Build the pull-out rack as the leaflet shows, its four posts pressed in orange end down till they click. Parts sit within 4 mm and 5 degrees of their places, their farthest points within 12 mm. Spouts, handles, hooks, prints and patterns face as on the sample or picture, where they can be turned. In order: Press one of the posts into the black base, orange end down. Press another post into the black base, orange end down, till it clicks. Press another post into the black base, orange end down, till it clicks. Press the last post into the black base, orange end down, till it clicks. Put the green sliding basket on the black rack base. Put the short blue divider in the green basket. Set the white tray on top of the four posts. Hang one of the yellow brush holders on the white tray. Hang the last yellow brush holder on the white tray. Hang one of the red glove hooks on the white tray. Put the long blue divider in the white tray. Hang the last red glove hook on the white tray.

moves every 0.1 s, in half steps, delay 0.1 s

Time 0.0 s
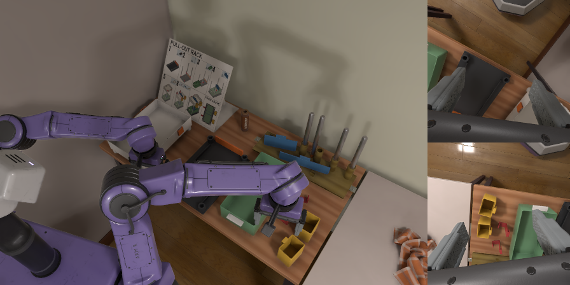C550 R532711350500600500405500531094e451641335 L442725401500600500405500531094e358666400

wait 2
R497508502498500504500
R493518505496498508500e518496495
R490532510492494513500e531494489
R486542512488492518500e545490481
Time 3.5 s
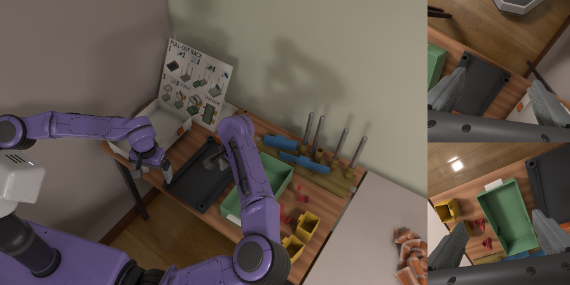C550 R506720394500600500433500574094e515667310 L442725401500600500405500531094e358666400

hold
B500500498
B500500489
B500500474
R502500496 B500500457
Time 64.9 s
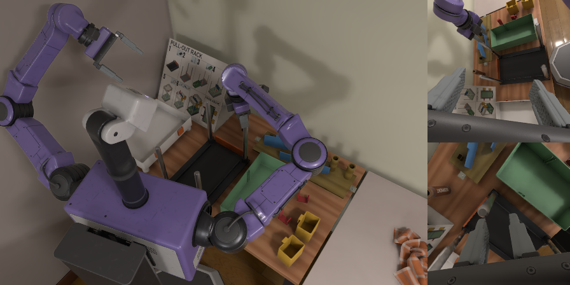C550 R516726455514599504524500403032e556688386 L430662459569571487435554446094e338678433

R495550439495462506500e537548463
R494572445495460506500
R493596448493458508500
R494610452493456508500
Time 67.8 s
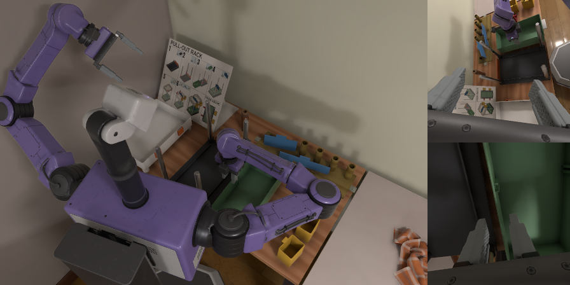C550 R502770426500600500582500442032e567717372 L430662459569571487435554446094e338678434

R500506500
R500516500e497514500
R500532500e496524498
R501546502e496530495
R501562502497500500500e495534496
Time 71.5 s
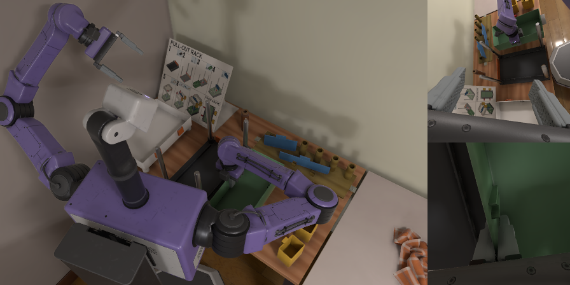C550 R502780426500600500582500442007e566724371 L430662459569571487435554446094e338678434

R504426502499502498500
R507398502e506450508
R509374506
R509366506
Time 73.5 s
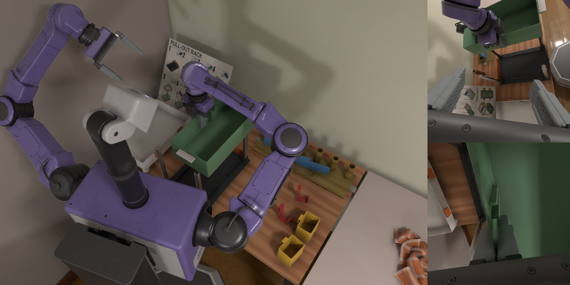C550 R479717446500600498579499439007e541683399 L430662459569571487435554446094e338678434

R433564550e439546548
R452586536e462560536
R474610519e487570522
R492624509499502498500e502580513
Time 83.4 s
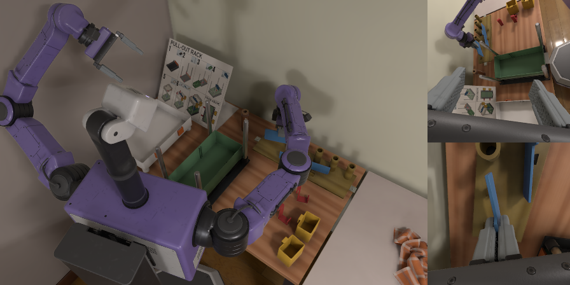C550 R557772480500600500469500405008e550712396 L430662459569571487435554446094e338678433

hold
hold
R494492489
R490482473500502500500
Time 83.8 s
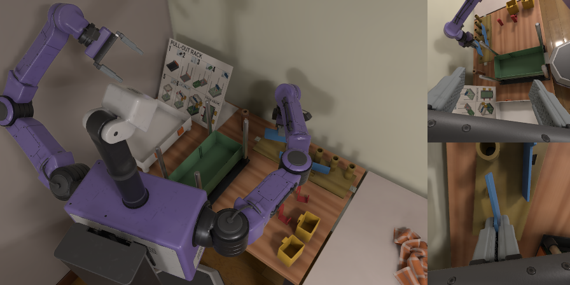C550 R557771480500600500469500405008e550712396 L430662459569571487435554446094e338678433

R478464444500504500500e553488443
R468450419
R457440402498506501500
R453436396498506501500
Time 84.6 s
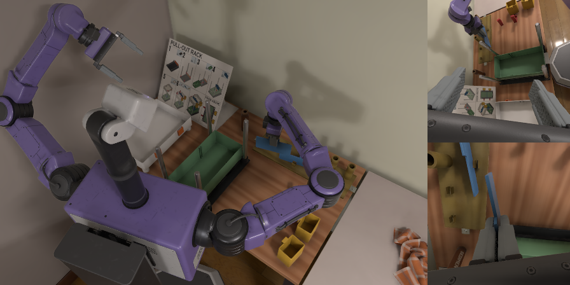C550 R544755453501600501463501407008e567705374 L430662459569571487435554446094e338678433

R412468448498510501500
R405476463497512500500
R399484478498512501500e488482524
R394492491498512501500e478484544
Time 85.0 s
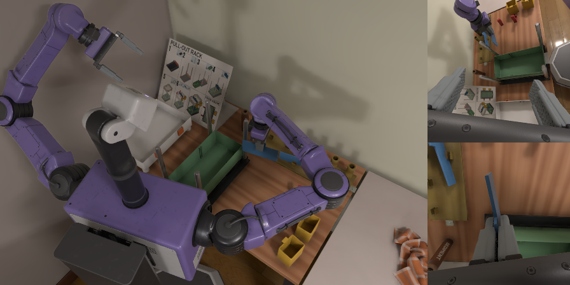C550 R529749445501600500457500410008e568700370 L430662459569571487435554446094e337678433

R392502508498514501500e470488557
R389508522500516500500e459490573
R387518539500516500500
R385524550501516502500
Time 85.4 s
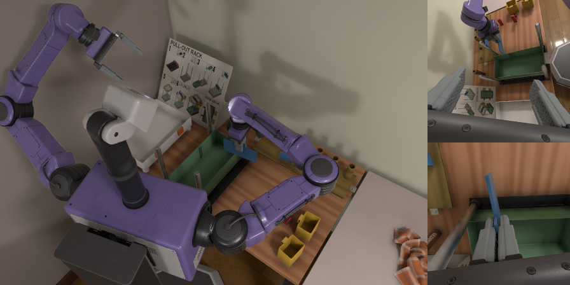C550 R510750446501600499449500414008e563697379 L430662459569571487435554447094e338678433

R390528557501516502500e430498587
R399528555501516502500e430504577
R419528545501514502500e438512564
R442526533501510502500
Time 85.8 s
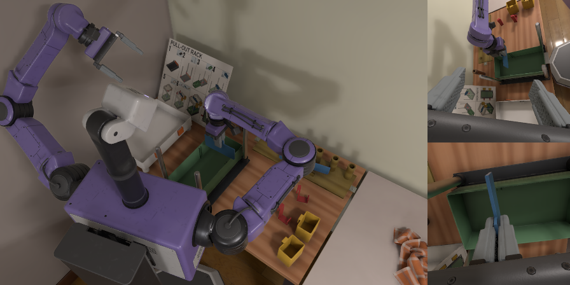C550 R491754456500600499441499419008e551697394 L430662459569571487435554446094e338678433

R469522518
R488518507
R498514501
hold
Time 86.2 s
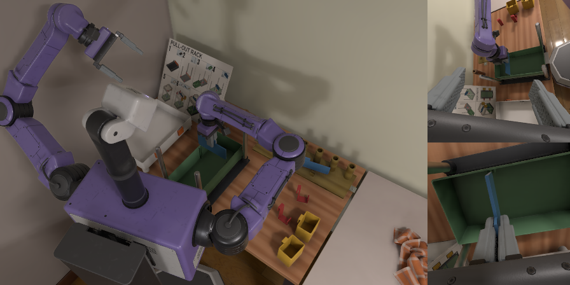C550 R485758459500600499439499421008e545699400 L430662459569571487435554446094e338678433

R500504500
hold
hold
R502504499
R502508499
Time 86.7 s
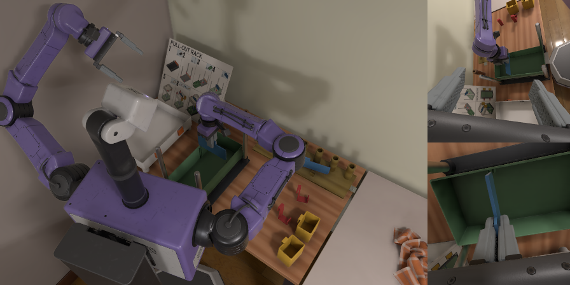C550 R485759459500600499439499421008e545699400 L430662459569571487435554446094e338678433

R503516498500500497500
R502522499
R502528499
R500530500
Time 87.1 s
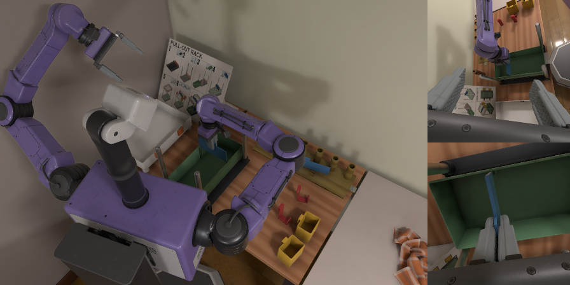C550 R486762459501600499439500421008e545700400 L430662459569571487435554446094e338678433

R500534500e501528502
R500540500e500532503
R500552500
R502562499
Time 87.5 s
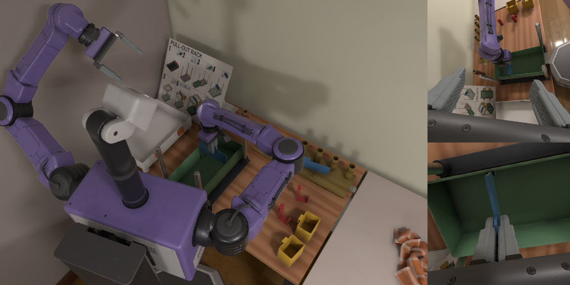C550 R486768459501600499439500421008e545704401 L430662459569571487435554446094e338678433

R502562499
R502554499
R500538500
R500524500
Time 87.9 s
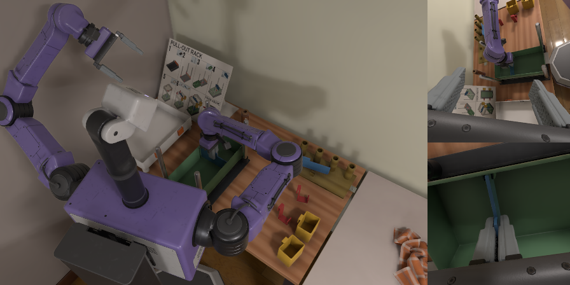C550 R486779459501600499439500421008e545709401 L430662459569571487435554446094e338678433

R500512500
hold
hold
hold
R500502500500500500522
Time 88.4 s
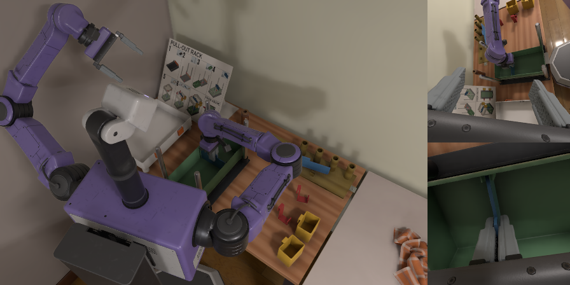C550 R486781459500600500439500421008e545710401 L430662459569571487435554447094e338678433

hold
hold
hold
L500502500500500500460
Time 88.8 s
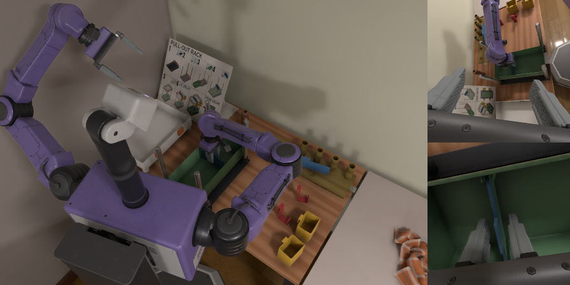C550 R486781459500600500439500421030e545710401 L430662459569571487435554446094e338678433

R500490500e502502499 L501512502501502502460
R500476500 L503528508505508504460
R502452499 L505558514512516509472
R503432498500500503500 L508584521517524512500
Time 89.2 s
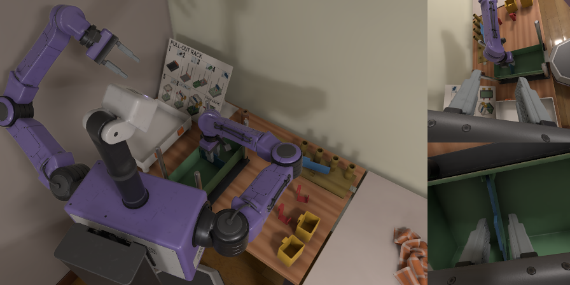C550 R486779459500600500439500421030e545710401 L430665460568572486433554449037e337678434

R510416497502496506500e523462481 L511608524520528517500
R520408493504492512500e535470469 L510618527523530518500
R535404487510488520500e557480445 L510622527524532519500
R547404483513484528500e566488431 L511620529524534519500
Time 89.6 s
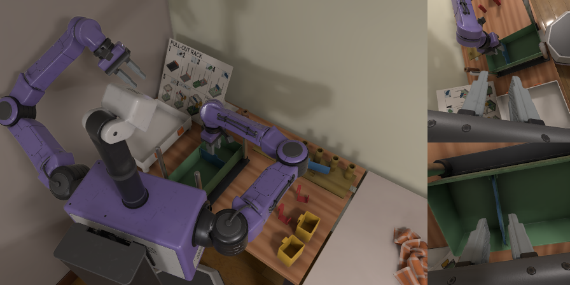C550 R488764458496600502441499419030e548704398 L432683464559580485421552468033e338681435

R556404478517480532500e571498418 L511620529524534519500
R561402478516478535500e568500410 L511620529524532519500
R561402478516478535500e559504412 L510622530524532519500
R559400476515478536500e548504417 L508622531524532519500
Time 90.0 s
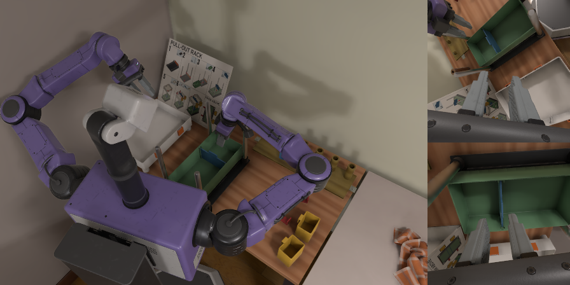C550 R496750455479597509450497414030e560703385 L434701468548587486412547489033e339684438

R558400474513478538500e538504424 L509620533524532519500
R560400473513478538500e530502433 L509620533526532518500
R561398475511478539500 L511618532526532518500
R560398473511478539500 L511620532524534519500
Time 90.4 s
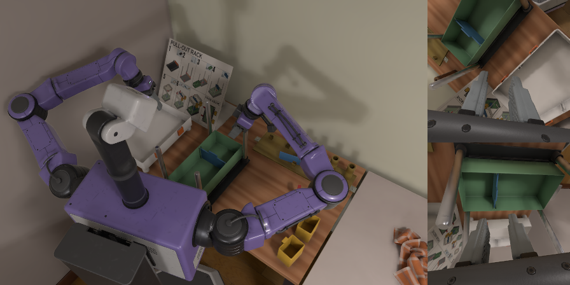C550 R508730450454588513464495407030e568703371 L436725475534594492407534516033e342686442

R557404473509478538500 L511618532524534519500
R552412476508480534500 L511618534524532519500
R541434482506484525500 L511618534526532518500
R526454488505490516500 L511616534526532518500
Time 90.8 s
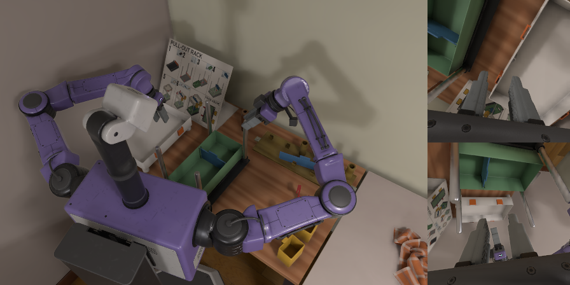C550 R518713445435575511477494403030e570702363 L438746480521598500410520538033e348689446

R512478493502494509500 L510610530523530518500
L509598528521526515500
L507574522516520511500
L505548516512514506500
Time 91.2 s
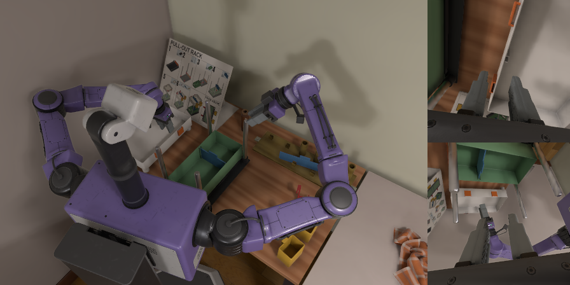C550 R520709444430571509481495402030e571702362 L439765486512599510417505556033e355692451

L503524508
hold
hold
hold
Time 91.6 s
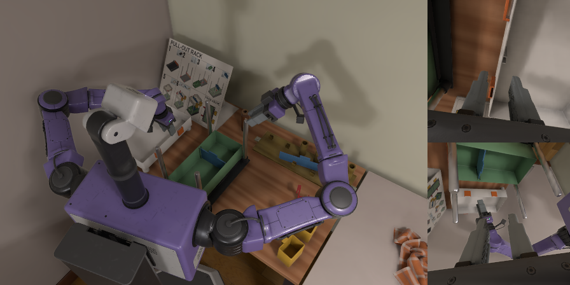C550 R520709444430571509481494402030e571702362 L440770487511598514420501560033e358693453

L500504500
L501510502501500502500
L502524503
L505536506
L506552508
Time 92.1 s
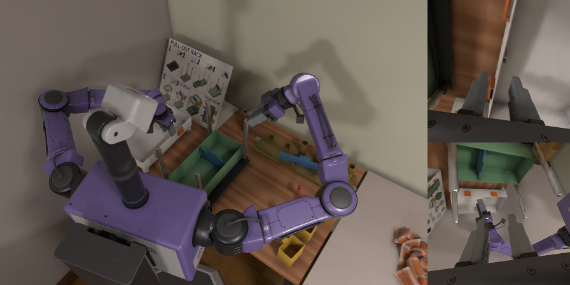C550 R520709444430571509481494402030e571702362 L440771487510598514420500560033e358694453

L507562510
L506566508
L506560508
L505546506
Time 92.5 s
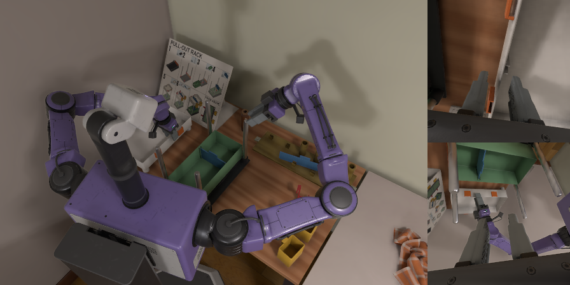C550 R520709444430571509481494402030e571702362 L441781489510599514420500560033e362698455

L504530505
L501516502e501514502
hold
hold
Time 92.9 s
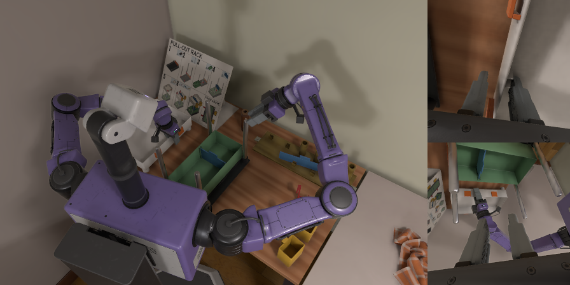C550 R520709444430571509481494402030e571702362 L442788490510599514420500560033e364701456

hold
hold
L500500500500500500468
hold
hold
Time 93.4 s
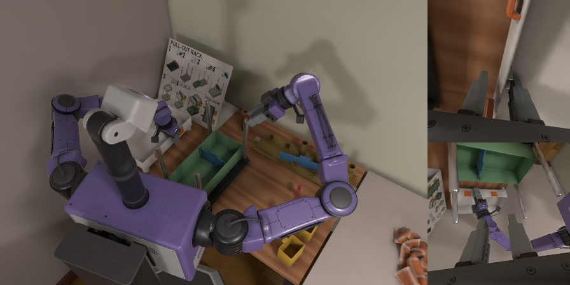C550 R520709444430571509481494402030e571702362 L442788490510598514420500560033e363701456

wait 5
L500496500
L500490500
L500478500
L500462500
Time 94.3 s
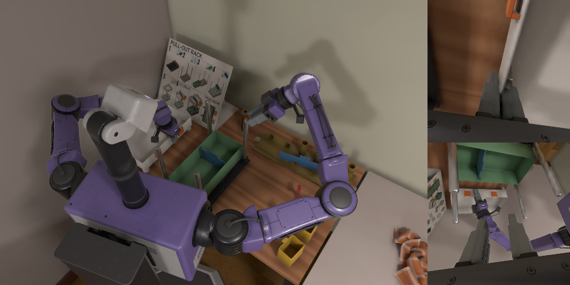C550 R520709444430571509481494402030e571702362 L442788490511598514420500560007e363701456

L500452500
L500448500
L499454498
L500464500
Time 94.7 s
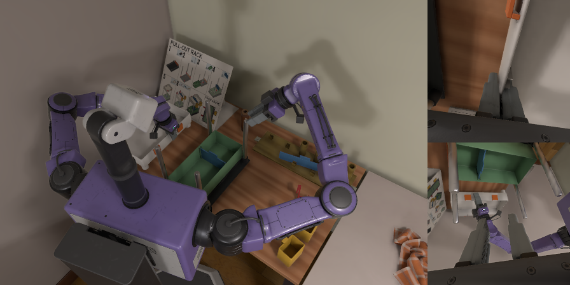C550 R520709444430571509481494402030e571702362 L442781490511598514420501560007e362698455

L500476500
hold
L499494498501502504500
hold
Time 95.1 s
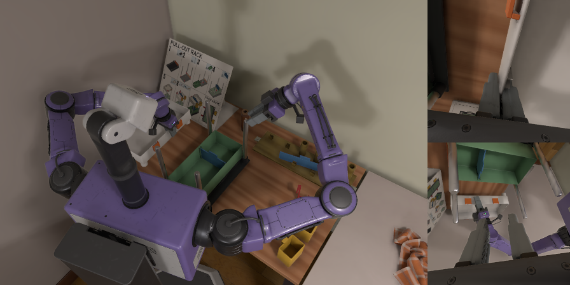C550 R520709444430571509481494402030e571702362 L442777490512598514420501560007e361696454

L499498498502500506500
hold
hold
hold
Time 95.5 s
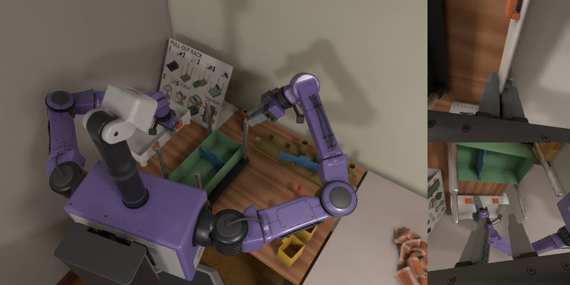C550 R520709444430571509481494402030e571702362 L442777490510599513420500560007e362696455

L502482496
L506464488
L515430476
L521404465
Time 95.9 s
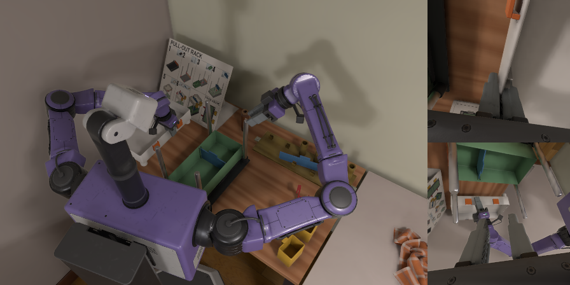C550 R520709444430571509481494402030e571702362 L442775489510599514420500560007e362695454

L526382458
L528372454
L528368454e505450486
L530368453e509450486
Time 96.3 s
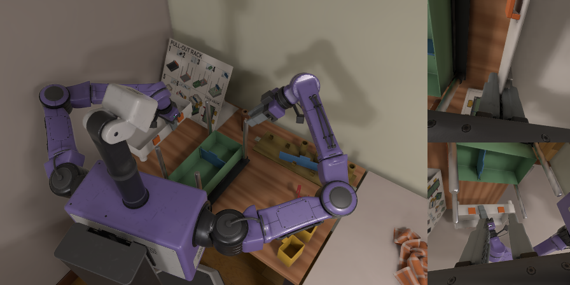C550 R520709444430571509481494402030e571702362 L446757483510599514419500559007e362687452

L529370451e512448483
L530370453e518440481
Re500506503 L527376455e522442479
L526384461e522446479
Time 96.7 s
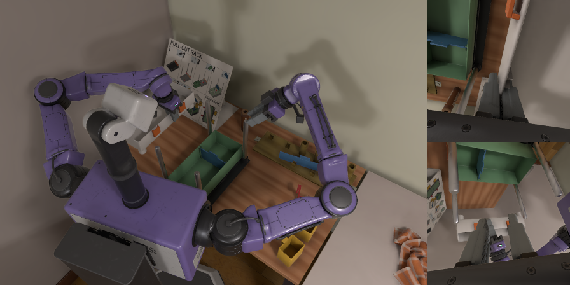C550 R520709444430571509481494402030e571702362 L451735475510599514420500559007e364678450

L519412468e517458482
L515438479e512470486
L506470488e507484492
L502486496e502492496
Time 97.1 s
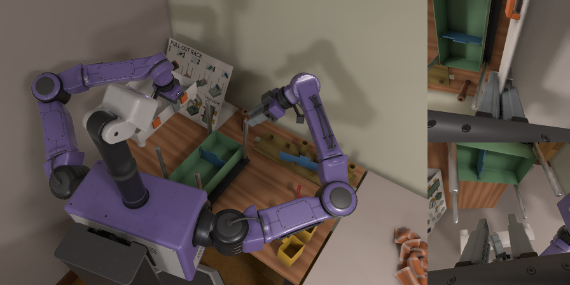C550 R520709444430571509481494402030e571702362 L455718469510599514420500560007e367670447

Le500496497
hold
hold
B500500499
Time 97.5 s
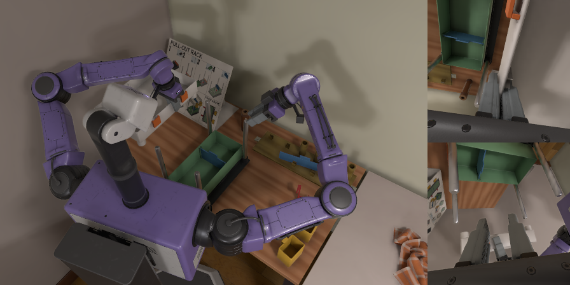C550 R520709444430571509481494402030e571702362 L455717469510599514420500560007e368670447

B498500492
B495500478
B491500460
R502498493 L502496493 B488501445
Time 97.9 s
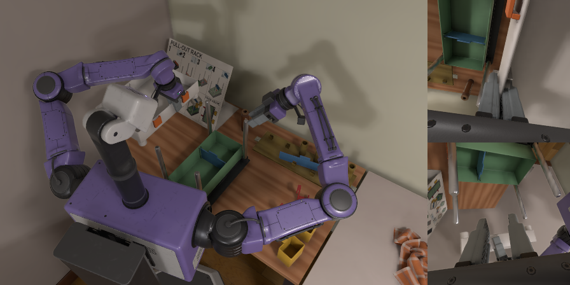C550 R521710442430571511479494402030e570702359 L457717468511599513421500561007e369670447

R505498493 L505496493 B486501433
R505498493500502500500 L503496495 B484501426
B484501423
B483501424
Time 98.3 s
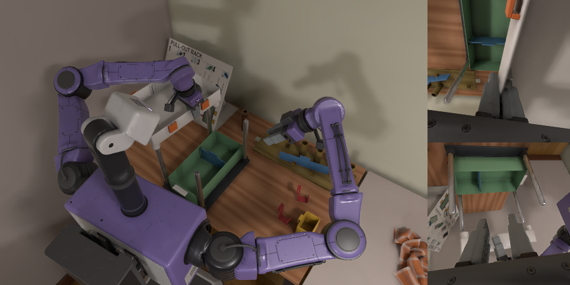C550 R535709421433571523463494407030e568702331 L476717457512599512433500574007e386670453

B485501429
B486501439
B490501451
R498500503 B493500467
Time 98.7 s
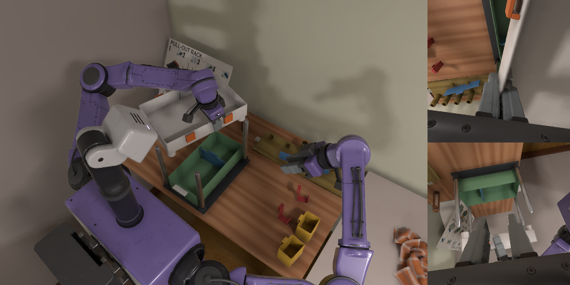C550 R544709397439571534446494416030e559702299 L492717443514599509447500585007e404670455

B496500484
R497500505 L497498505
R497500505500498500500 L495498504
hold
